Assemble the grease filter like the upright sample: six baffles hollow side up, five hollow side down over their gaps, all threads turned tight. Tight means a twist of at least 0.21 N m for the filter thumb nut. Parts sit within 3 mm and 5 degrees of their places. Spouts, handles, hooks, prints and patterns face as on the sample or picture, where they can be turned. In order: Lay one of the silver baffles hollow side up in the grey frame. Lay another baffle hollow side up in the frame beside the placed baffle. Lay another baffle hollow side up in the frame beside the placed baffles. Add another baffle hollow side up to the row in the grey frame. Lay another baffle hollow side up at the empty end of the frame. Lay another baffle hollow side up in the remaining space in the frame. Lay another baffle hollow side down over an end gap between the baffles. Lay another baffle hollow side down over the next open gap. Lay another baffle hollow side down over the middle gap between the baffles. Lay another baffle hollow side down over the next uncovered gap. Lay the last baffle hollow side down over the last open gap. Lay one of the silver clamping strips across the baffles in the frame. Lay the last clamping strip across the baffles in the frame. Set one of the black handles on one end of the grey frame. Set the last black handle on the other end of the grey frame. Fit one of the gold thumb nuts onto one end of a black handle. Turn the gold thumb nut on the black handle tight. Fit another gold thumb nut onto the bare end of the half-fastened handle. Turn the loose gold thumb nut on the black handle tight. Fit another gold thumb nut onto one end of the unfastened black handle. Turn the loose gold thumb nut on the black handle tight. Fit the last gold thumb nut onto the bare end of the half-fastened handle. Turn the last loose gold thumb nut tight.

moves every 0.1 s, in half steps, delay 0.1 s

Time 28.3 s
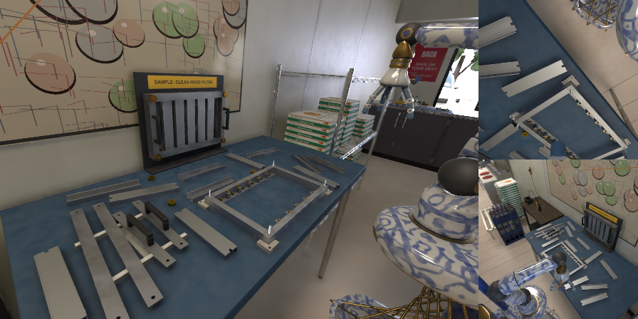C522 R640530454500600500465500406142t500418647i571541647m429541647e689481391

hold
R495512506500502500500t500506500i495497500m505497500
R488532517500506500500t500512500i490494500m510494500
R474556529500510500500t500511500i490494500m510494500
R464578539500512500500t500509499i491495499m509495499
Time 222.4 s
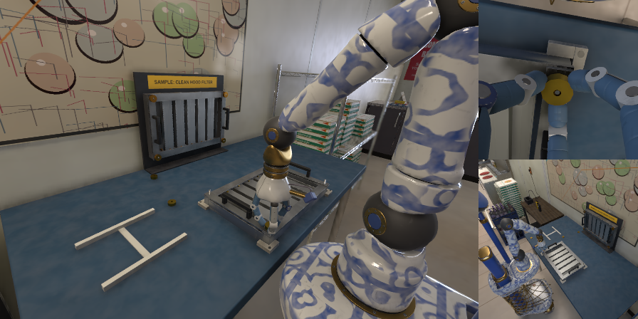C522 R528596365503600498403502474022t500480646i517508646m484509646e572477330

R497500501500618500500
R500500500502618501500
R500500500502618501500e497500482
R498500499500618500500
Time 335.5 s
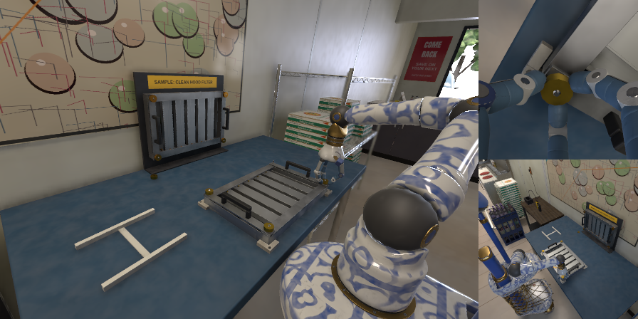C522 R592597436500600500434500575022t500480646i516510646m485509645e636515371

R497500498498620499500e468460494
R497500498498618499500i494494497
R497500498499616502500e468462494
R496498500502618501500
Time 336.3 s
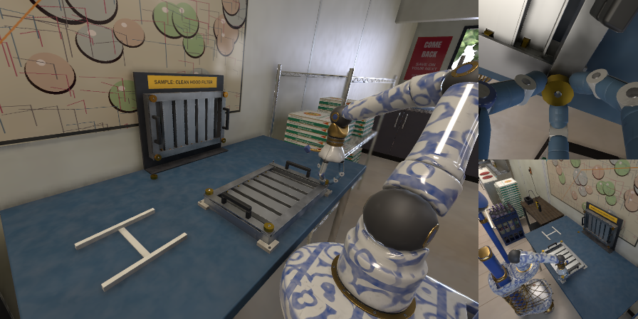C522 R593597435501600500586500551022t500481646i516510646m484510645e620499369

R494500501500620500500e459474498
R494500501500618500500
R496500502500612500500t500504498i495495498m506494497e462480500
R496500502500594500500t500501499i498498499m502498499
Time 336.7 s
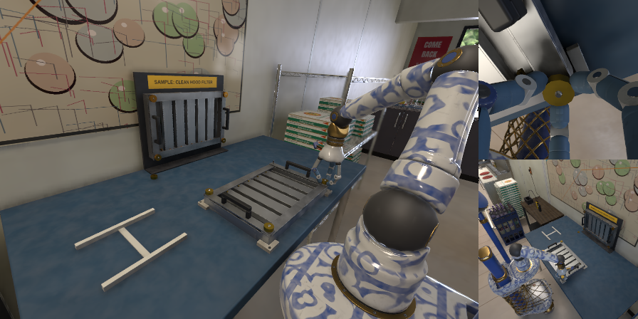C522 R592597435500600499594500466022t500481646i517510645m485510645e612493369

R496500502500564500500t500499500i500501500m499500500
R496500502500512500500t500499500i501500500m498500500
R496500502500462500500t500498500i501501500m498500500e516508501
R499500502502420501500t500497500i502500499m498500499
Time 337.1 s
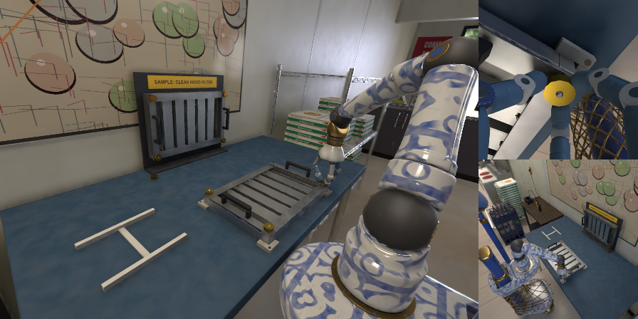C522 R592597435500600500579500439026t500480646i518512646m483512646e610493369

R500500500502392501500m499500500e539520501
R498500499500382500500m499500500
R500500500500382500500e543528503
R500500500500380500500
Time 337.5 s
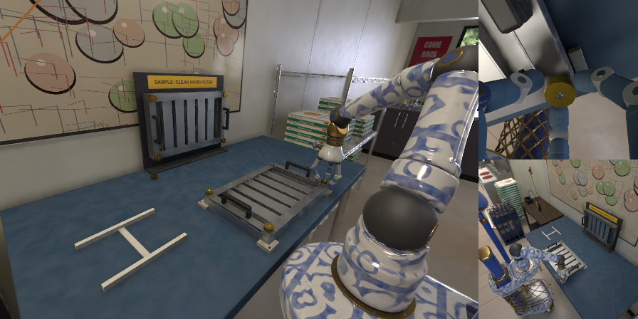C522 R592597436500600500599500512029t500477646i519512645m481512646e618497369

R500500500500382500500e546534502
R500500500500384500500t500499500i500500501
R500500500500382500500i501500501m499500500e543538503
R500500500500382500500
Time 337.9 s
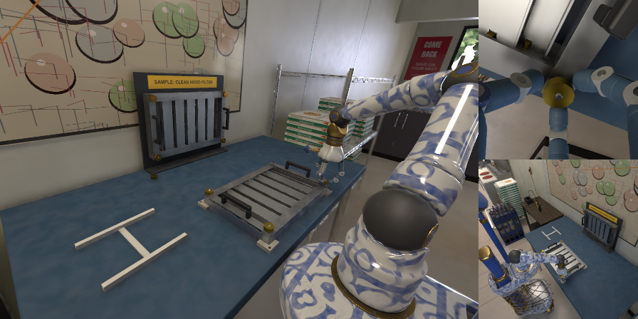C522 R592597436500600500554500584030t500477646i520512646m480512646e627504370

R500500500500380500500t500499501m499500501e539540505
R500500500500382500500
R500502500500384500500i501501501m499500501e534542507
R498502499500384500500t500499500
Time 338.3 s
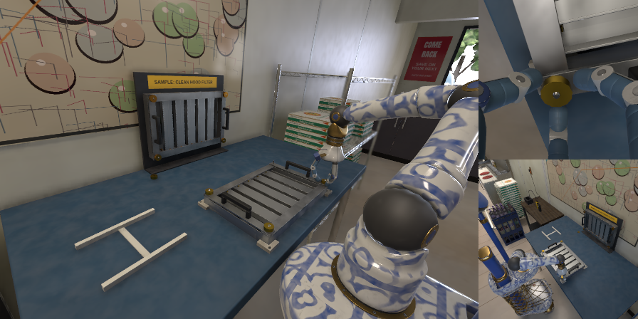C522 R592597436500600500469500595032t500476647i520512646m479512646e635513371

R500500500500382500500e528544508
R500500500500380500500
R500500500500380500500e524542507
R500500500500382500500
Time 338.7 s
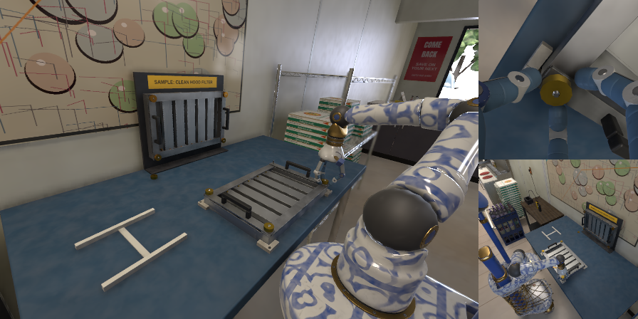C522 R592597436500600500404500526034t500475647i521513647m478512647e641522372

R500500500500382500500e518540509
R498500499502384501500
R498500499502382501500e514538508
R500500500501382498500
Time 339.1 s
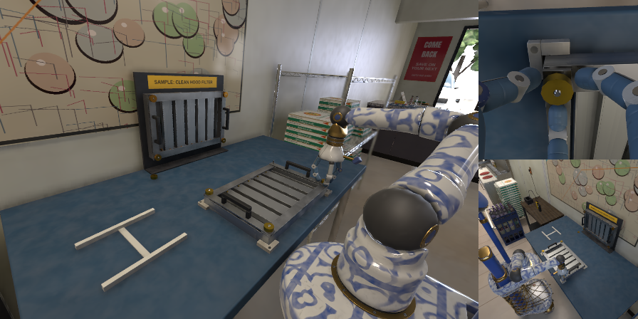C522 R592597435499600500412500453034t500475647i521513647m478512647e644530374

R500502500501382498500t500503500i497498500m503499500e508536510
R500500500500382500500t500508500i495497500m508496500
R500500500500384500500t500511500m505498500e507532507
R500500500500406500500t500505500i495497500m505497500
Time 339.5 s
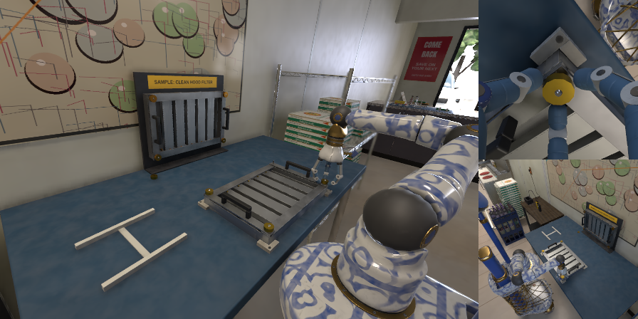C522 R592597436500600500480500402026t500479647i519511647m483510647e646537376

R498500499500432500500t500501499i497498499m502499499
R497500498500462500500t500505497i494496497m507497497
Rt500510495i490493494m513495494
Rt500512495i489493494m515493493
